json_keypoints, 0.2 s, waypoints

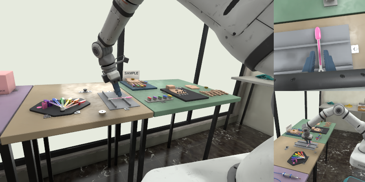R 656 165 846, 7 -35 -93, -98 -18 -1, 21. Camera -17 266 1060, 92 -27 -28, -26 -96 7
{"arm": {"points": [647.6, 207.3, 957.7, 676.4, 168.8, 845.9, 636.5, 161.4, 845.5]}}

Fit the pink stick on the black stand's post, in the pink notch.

{"arm": {"points": [647.8, 207.4, 956.4, 676.5, 168.8, 844.6, 636.7, 161.5, 844.2]}}
